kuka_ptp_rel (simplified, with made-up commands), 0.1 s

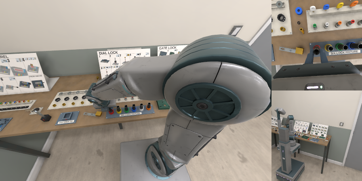R joints -18 1 35 128 -23 42 68, 337 270 75, 31 0 -95, 1 -100 0, 21. Torso joints 400. Base. Head -7 46. Camera 3 141 562, 69 -8 -72, -11 -99 0

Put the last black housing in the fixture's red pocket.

PTP_REL {A1 -0.09, A2 0.15, A3 0.03, A4 0.17, A5 -0.27, A6 -0.21, A7 0.37}
GRIP(0.1)
